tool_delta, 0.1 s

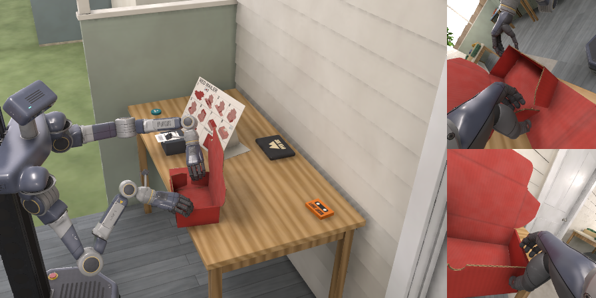R -163 1227 1529, 46 86 23, 88 -41 -23, 64, tips 15 8 125, 22 90 125, 4 84 125, -13 79 122, -28 81 109. L -125 1243 1795, 17 98 3, -3 -3 100, 34, tips 15 -22 124, 21 -72 125, 4 -71 125, -12 -72 121, -28 -74 109. Base. Camera 2085, 0 52 85, 100 0 0

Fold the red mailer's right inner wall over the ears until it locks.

R499497509504499501485t501506500i499490501m500499500r500500500l500500500 L499500501500500500491t500495500i500505500m500504500r500504500l500505500 B500500500
